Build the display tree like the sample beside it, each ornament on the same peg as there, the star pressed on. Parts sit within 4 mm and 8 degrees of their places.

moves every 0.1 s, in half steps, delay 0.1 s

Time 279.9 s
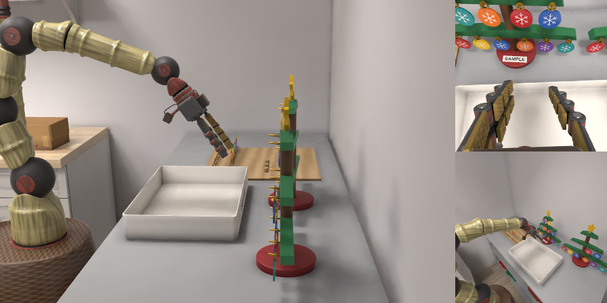C515 R492599615557582493489500401056e352514616

R493512608501500496500
R493512608
R492512610502498497500
R493512608502498497500
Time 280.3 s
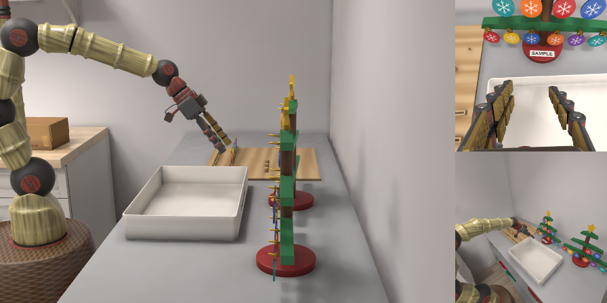C515 R491602639559580493489499401056e353515617

R491514607
R491512607502500497500
R491512607
R491512607502498497500
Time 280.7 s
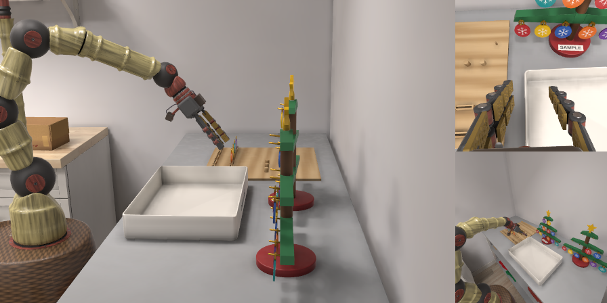C515 R489606662561579493488500401056e358517621

R493512608501498496500
R491514607
R491516607502498497500
R492516605
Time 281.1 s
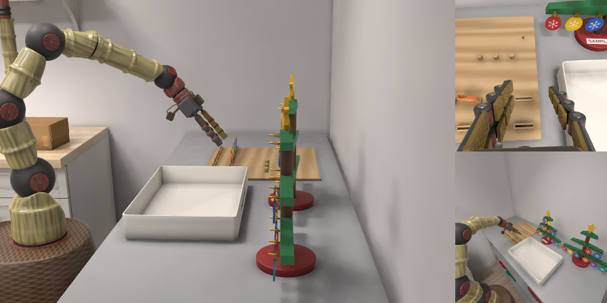C515 R488609685562578492489499401056e365519628

R493518604501500498500
R492520603501500498500
R493522594
R493520579501498498500
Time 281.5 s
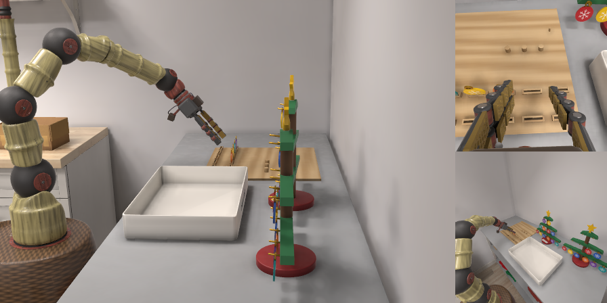C515 R486614708563577492488499401056e373523640

R494516563
R494512549
R496506531
R498502518
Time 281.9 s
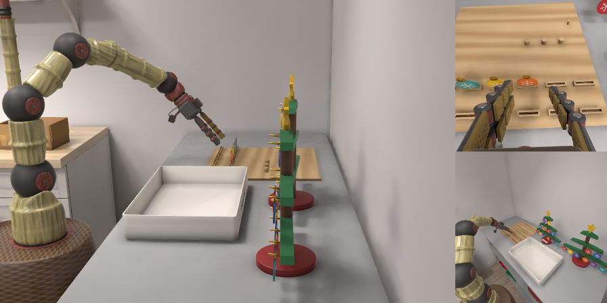C515 R485618721564577492489499401056e377527650

R498498506
hold
hold
R499496497
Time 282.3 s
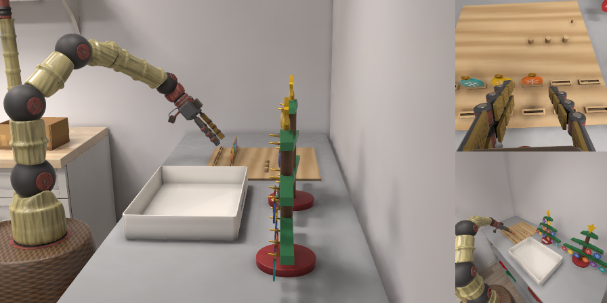C515 R485619723564577493489500401056e378528651

hold
hold
Re501518498
R499496494
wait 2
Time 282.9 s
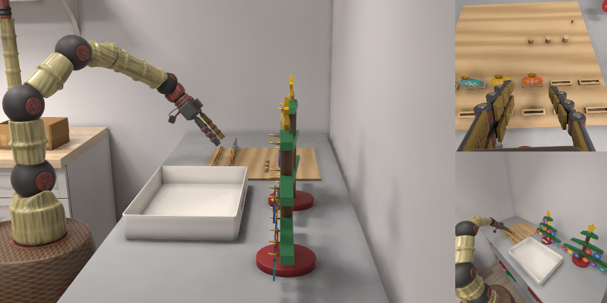C515 R485619722564577493489500401056e378529651

hold
R502504497
R508514496
R518532495
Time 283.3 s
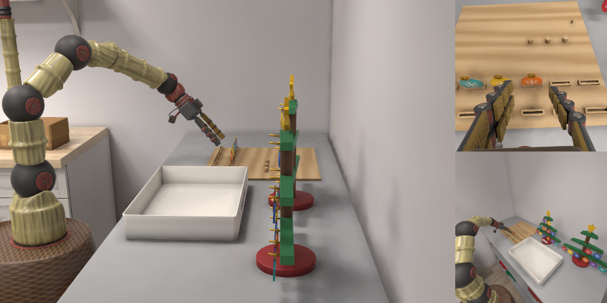C515 R486619722564577493489500401056e378529651

R525544495
R529550493
R529544493
R523532494
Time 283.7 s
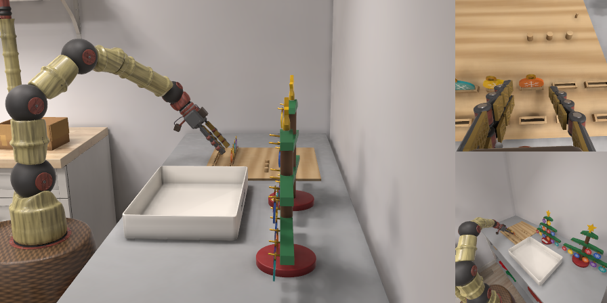C515 R491628721564577493489500401056e382533654

R518524495
R512516496
R508510498
R504502498
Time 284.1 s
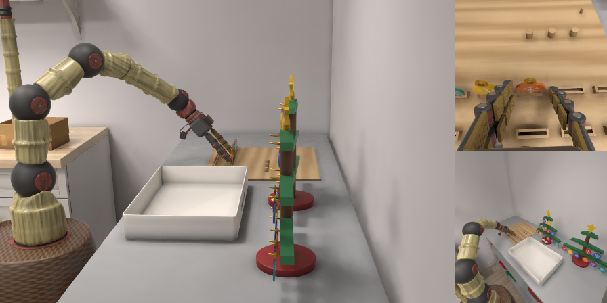C515 R495635721564577493489500401056e386536656

hold
Re501512498
R499496497500500500488
hold
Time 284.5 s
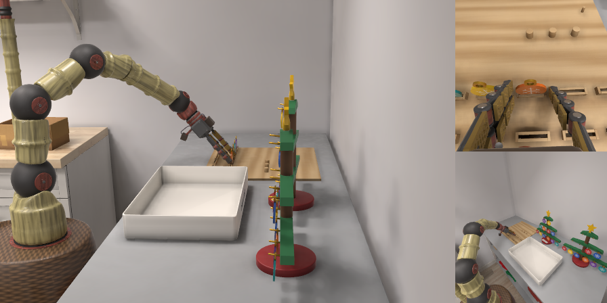C515 R496636721564577493489500401056e386537656

hold
R497496498
hold
hold
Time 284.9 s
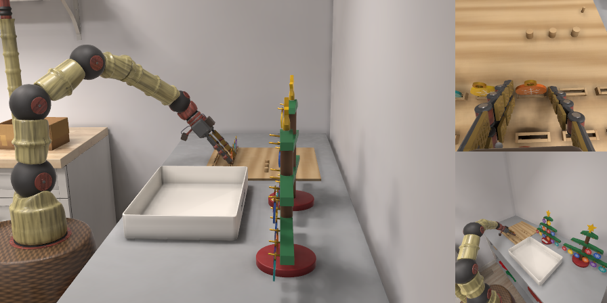C515 R496636721564577493489500401052e387537656

hold
hold
R498488499501500498496
R498476499
R499458497
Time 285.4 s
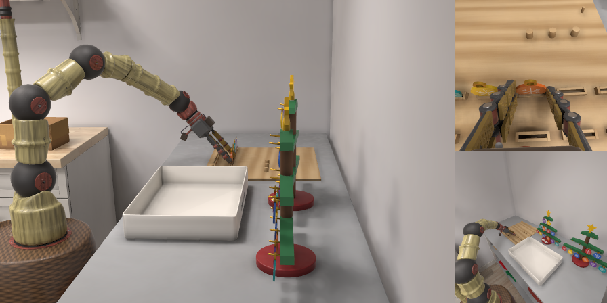C515 R496635721564577493489500401047e386537656

R498444496
R498424496
R498408496
R498400492
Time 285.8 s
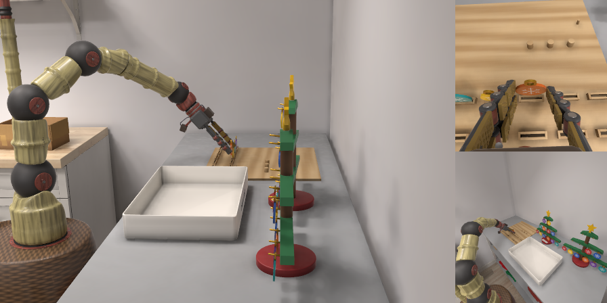C515 R496625721564576493489500401047e384533653

R499404480499500502500
R501420460
R500442435
R499468411502502501500
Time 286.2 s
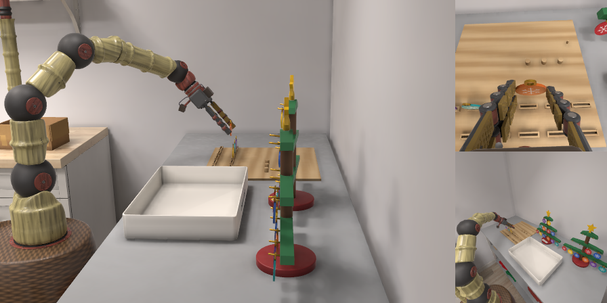C515 R496606717564577493489500401047e380527648

R501484395501502503500
R501494387
R501496387
R499496386499502502500
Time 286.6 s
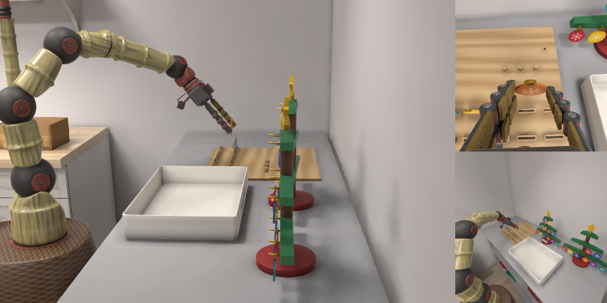C515 R496602696563578494489500401047e374522636

R499496386501502503500
R499496386501502503500
R499494386498502503500
R499494386498502503500
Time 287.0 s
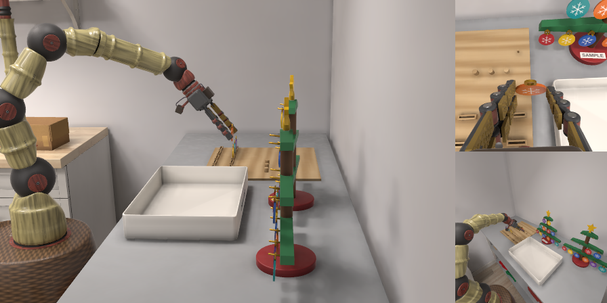C515 R497602673562578494489501401047e366519626

R501496387
R502496386499502502500
R499494386499502502500
R499494386499502502500
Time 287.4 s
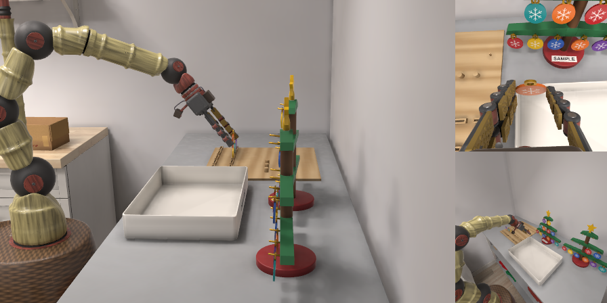C515 R497601649560580493488501401047e360518620

R499496386499502502500
R501496387499502502500
R501496387498502503500
R500496385
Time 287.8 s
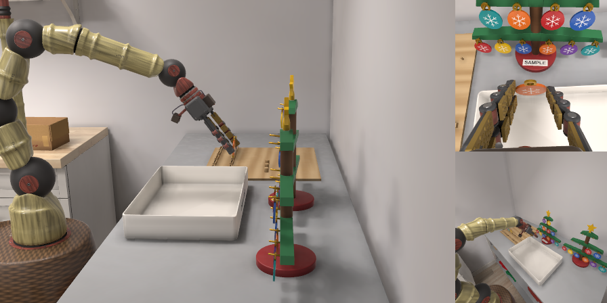C515 R497601625559580493488501401047e356516617

R500496385501502503500
R499496386
R501496387499502502500
R501498387498502503500
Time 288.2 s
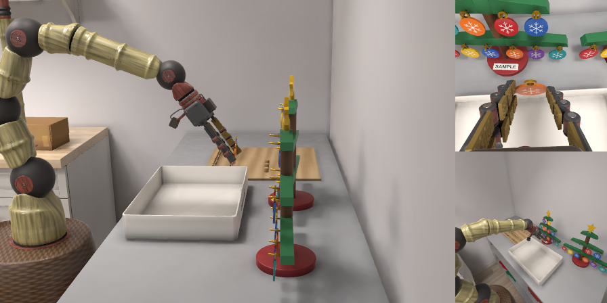C515 R498601602558581494487501401047e357516615

R501496387
R499496386499502502500
R498494388499502502500
R498494388
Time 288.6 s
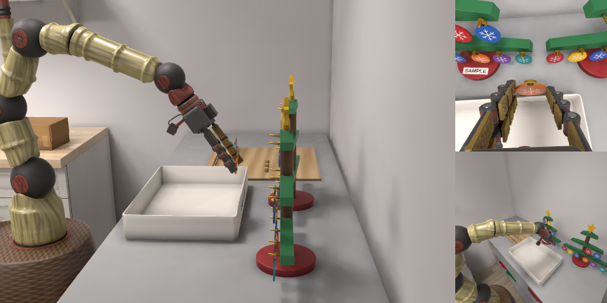C515 R499601578556582493487501401047e363516612

R502496389497502501500
R508498390498502503500
R515498395
R522496406
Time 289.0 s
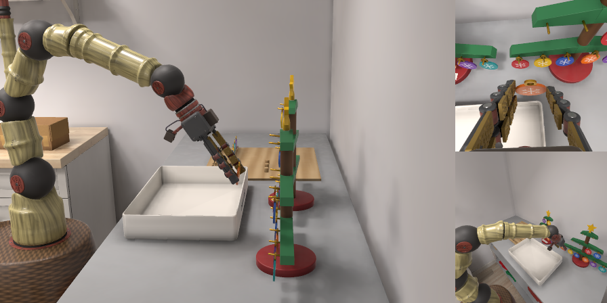C515 R499600554555583493486501401047e371517605

R527496420
R528494440
R526496457
R518494473498502499500
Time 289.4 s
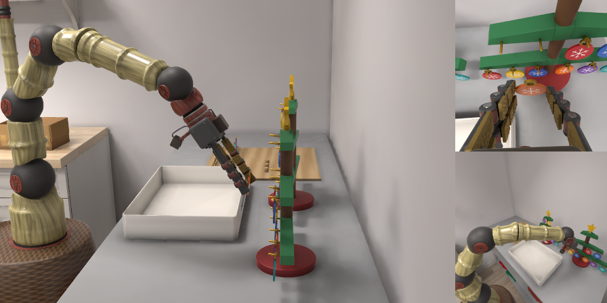C515 R505600536554584493486501401047e381521596

R510494485
R502496494
hold
hold
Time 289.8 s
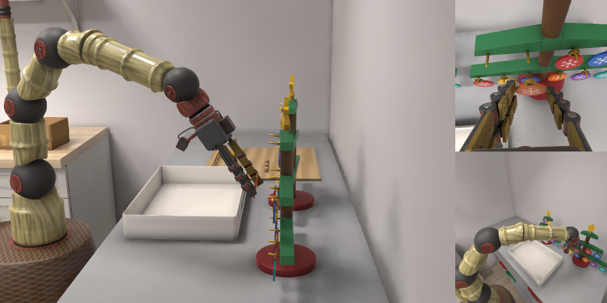C515 R508600532554584492485500401047e384522593

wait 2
R499496502
R498496503
R498496506
hold
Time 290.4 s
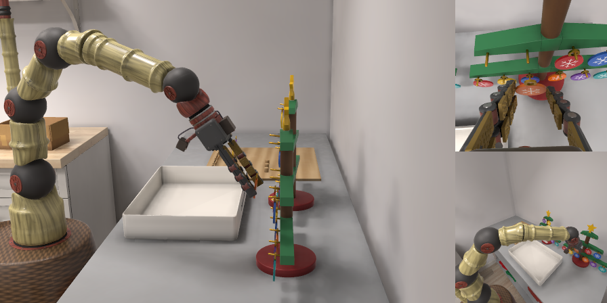C515 R508600532554584492485500401047e384522593

hold
hold
R503496499499500497500
R513496499
R521498497501500496500
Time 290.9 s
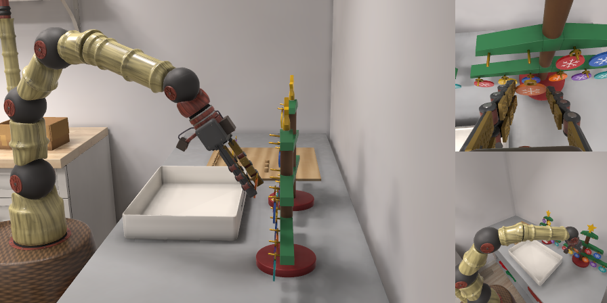C515 R509600533555583492485500401047e384522594

R528498497499502494500
R526498498499502494500
R522496500
R517498499
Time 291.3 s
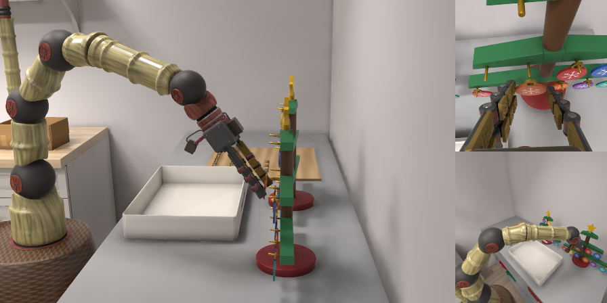C515 R515601532557582491484500401047e387524592

R517500499
R514498500
R509498501
hold
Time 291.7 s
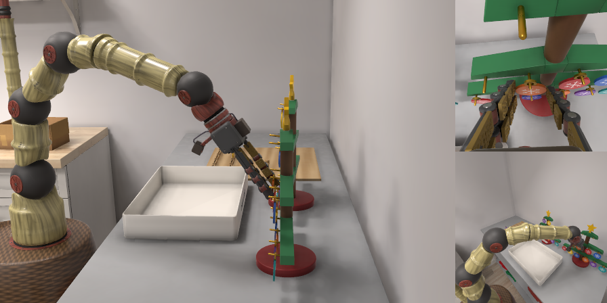C515 R519601531557582491484500401047e390525591

hold
hold
hold
hold
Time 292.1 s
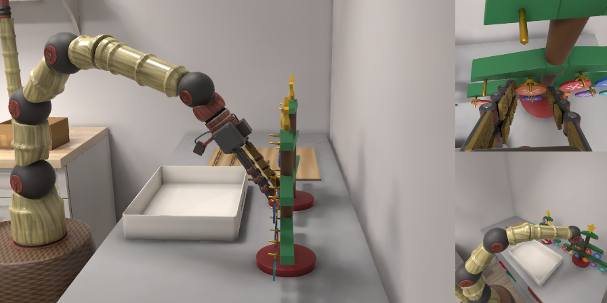C515 R519602531557581491484500401047e391525591

hold
R499498502
R501498503500500500510
R501498503500500500506
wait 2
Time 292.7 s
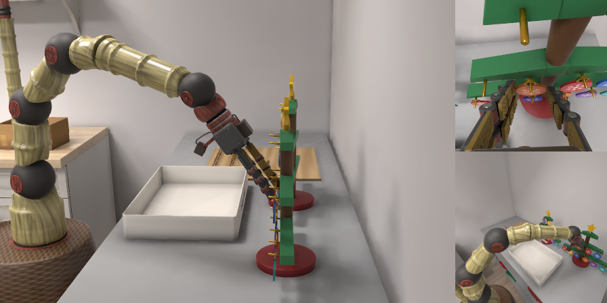C515 R520602531557582491484500401047e391525590

hold
hold
hold
hold
R492488502
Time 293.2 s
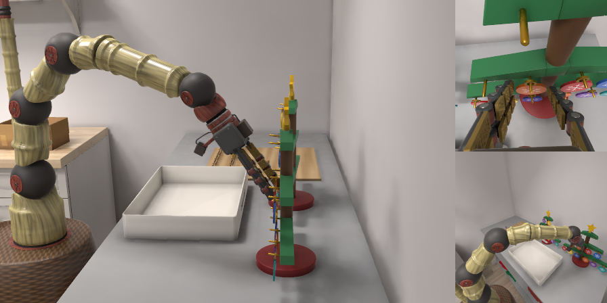C515 R520602531557582491484500401053e391525591

R485480504
R475470505
R464466507
R449460512
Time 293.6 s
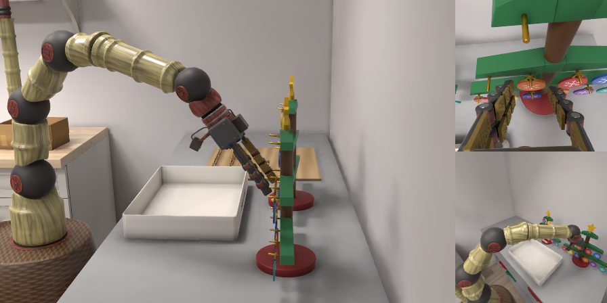C515 R516598532557581491484500401053e389524592

R436456520500500500503
R434460538
R441468559
R461484584500498500500
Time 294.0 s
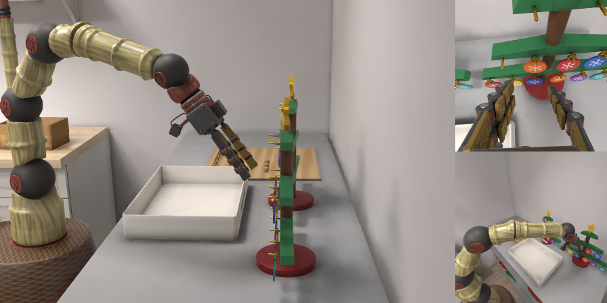C515 R504590537558581491484500401053e378519598

R477498603
R489508610
R492510613
R492510613501498498500
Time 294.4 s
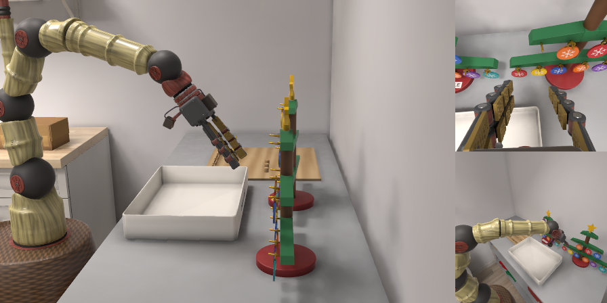C515 R500591559558581491485500401056e367516607

R491510614
R491508611
R492510613501498498500
R493510611
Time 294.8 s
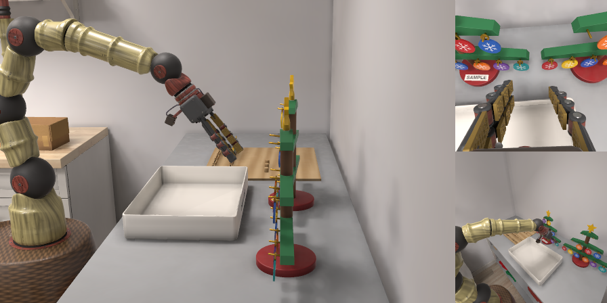C515 R498593582559580491485500401056e359515613

R493510611
R493508611
R492512610501498498500
R492510610
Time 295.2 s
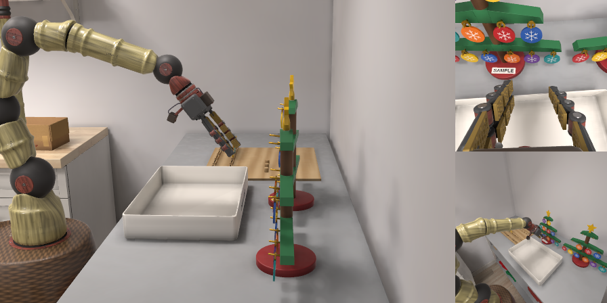C515 R497596606559580491486499401056e354515616

R492510610
R493510611503498499500
R493512611
R493510611501498498500
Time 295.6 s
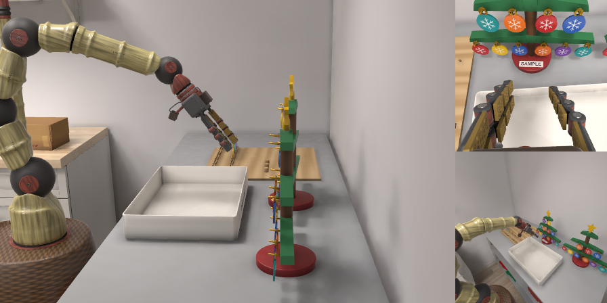C515 R496599630560579491486499401056e354515617

R494510609
R493510608504498498500
R493510608
R493510608501498498500
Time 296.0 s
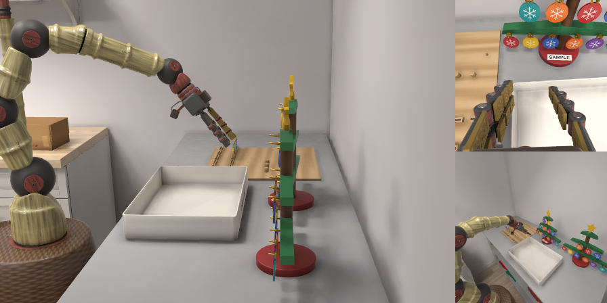C515 R494602653561578492487500401056e358517620

R493512608
R493510611501498498500
R494510609
R493510608
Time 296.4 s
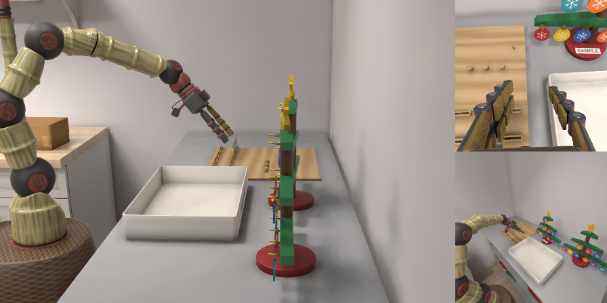C515 R493604677562578491487499401056e365519627

R493510608501498498500
R493510608
R493510608
R493510608503498499500
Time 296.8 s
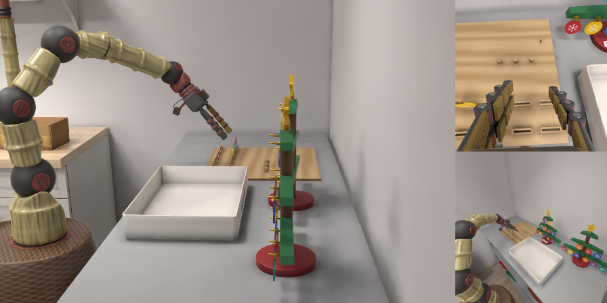C515 R492607700563577491487499401056e373522637

R493510608502496497500
R493512608
R491514607
R494518607
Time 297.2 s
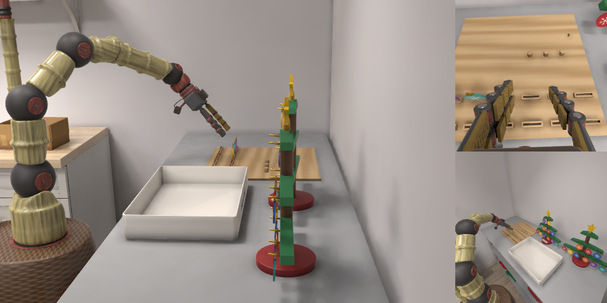C515 R491610724564577492489500401056e379527651

R493520604
R493520594
R493518582
R496514564
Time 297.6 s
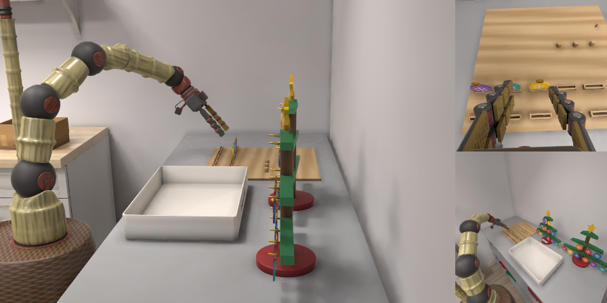C515 R489616746563577492489499401056e385535666

R497512548
R496506531
R498502518
R498498506
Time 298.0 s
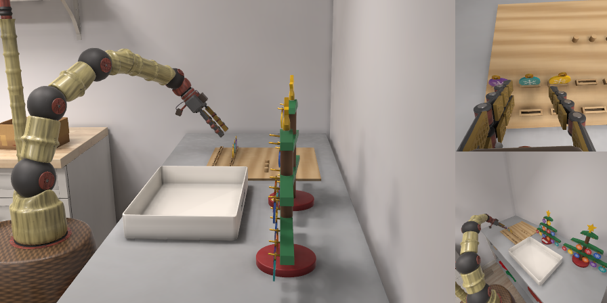C515 R489619755564577492489500401056e388541674

R497496501
hold
hold
hold
hold
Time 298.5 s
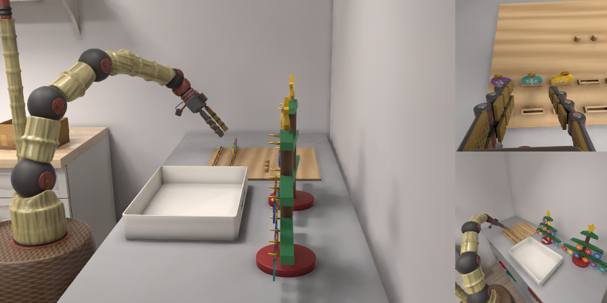C515 R489619756564577493489500401056e388541675

R499496494
hold
R499496494
hold
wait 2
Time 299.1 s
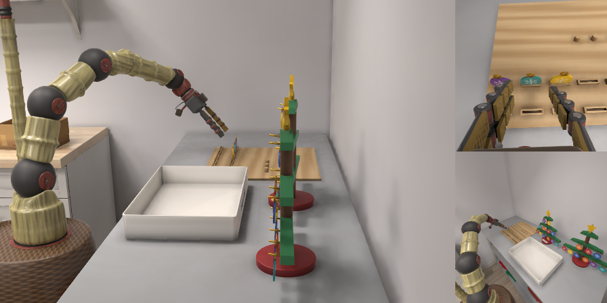C515 R489619756564577493489500401056e388541675

R502504497
R508514496
R518530495
R525542495
R529550496
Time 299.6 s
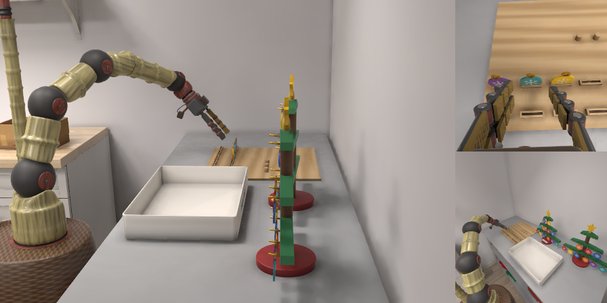C515 R491622755564577493489500401056e389543675

R529544496501500498500
R523534494
R518522495
R513514494
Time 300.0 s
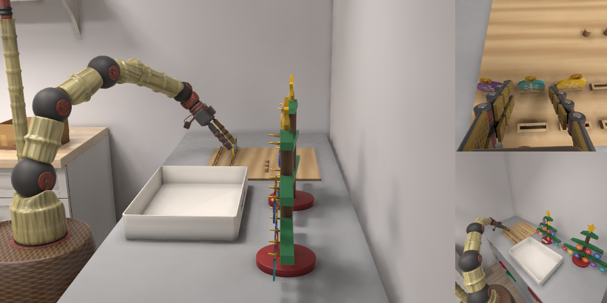C515 R497633755564577493489500401056e394548678

R509510497
R504502498
hold
R497494498500500500488
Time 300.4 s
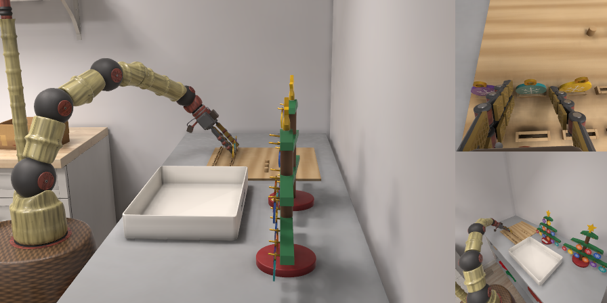C515 R500636755564576493489500401056e395549679

Re503522502
hold
hold
R499496497
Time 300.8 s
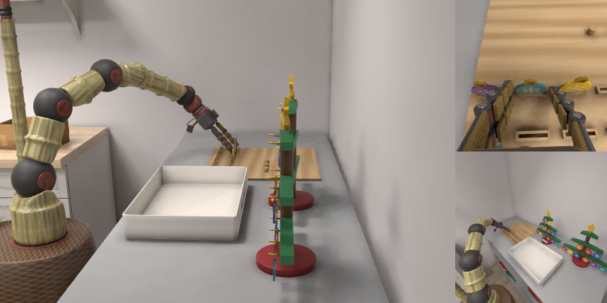C515 R499636755564577493489500401056e395550678

Re505516503
hold
hold
R499498497500500500496
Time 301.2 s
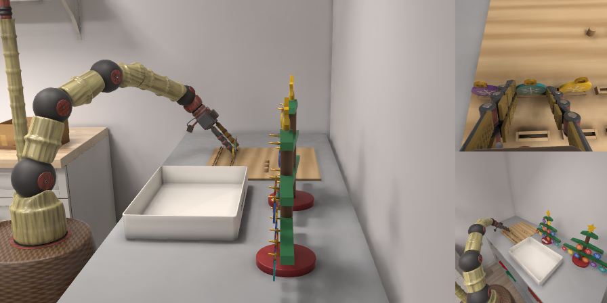C515 R499635755564576493489500401047e395551678

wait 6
R498488496
R498476496
R498456499
R497440498
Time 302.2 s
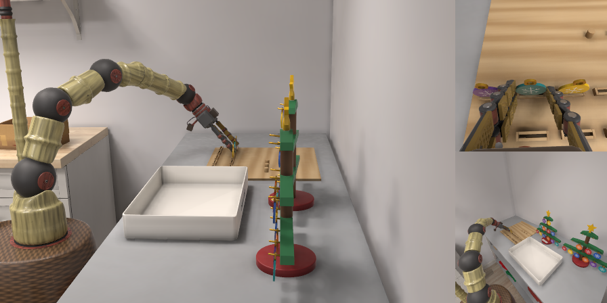C515 R500633754564577493489500401047e395550678

R497420498
R498402496
R498394489
R499402476
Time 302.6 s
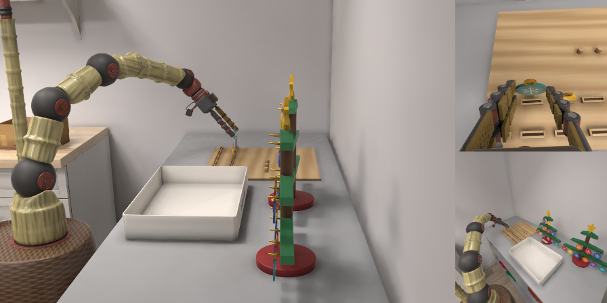C515 R499616754564577493489500401047e393545676

R499424451
R499446430502502501500
R498472405501502503500
R499486389
